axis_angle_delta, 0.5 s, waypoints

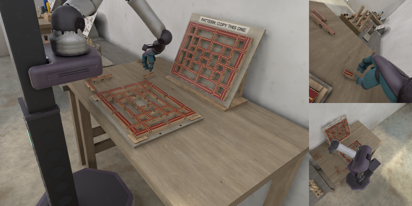R 516 155 875, 5 4 -100, -6 100 4, 16, tips 15 31 123, 23 62 124, 6 63 124, -10 40 65, -21 39 58. Base. Camera -189 -884 1377, 51 70 -50, 82 -57 3

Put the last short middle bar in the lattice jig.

position: -0.1 -0.1 -0.3; rotation: -0.02 0.48 0.87 7.3; gripper: 2.2; thumb: 0.0 -0.3 0.1; index: 0.0 0.3 0.1; middle: 0.0 0.3 0.1; ring: 0.0 0.0 0.1; little: 0.0 0.0 0.1
base: 0.0 0.0 0.0
